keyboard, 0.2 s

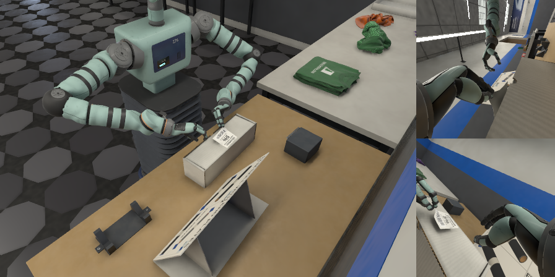R -39 711 747, 57 82 10, 82 -54 -20, 26, tips 13 20 105, 18 59 105, 3 59 105. L 45 764 878, 13 42 -90, 45 78 43, 0, tips 10 -34 104, 18 -38 104, 3 -39 105. Base. Camera 1705, -1 69 72, 100 1 0

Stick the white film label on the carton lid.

L> d3 f3 w2 i1 e2 l2 thumb 0 -1 0
